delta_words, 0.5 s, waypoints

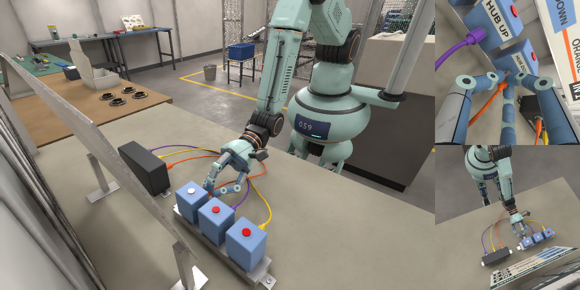R -29 377 384, -63 33 -70, -75 -47 46, 7, tips 0 -13 145, 5 3 142, -12 9 146. Base. Camera 432, -2 55 84, 100 4 0

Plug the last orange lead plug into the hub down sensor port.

R left 1 down 1 near 2 tipaway 0 close 7t500508496i498499499m506490495
